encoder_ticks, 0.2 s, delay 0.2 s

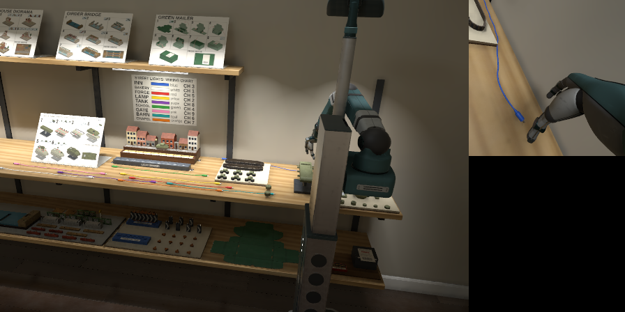R joints -104 62 74 6 -12, -116 683 108, 12 6 -99, -40 92 1, 51, tips 14 0 124, 15 89 124, 6 44 75. Torso joints 787. Base. Camera -282 -1367 822, -13 93 -35, 99 15 4
867,2755,2892,2112,1907,51,14,0,124,15,89,124,6,44,75,787,0,0,2048

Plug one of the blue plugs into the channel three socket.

885,2776,2936,2051,2126,41,15,5,122,17,74,107,6,44,75,787,0,0,2048
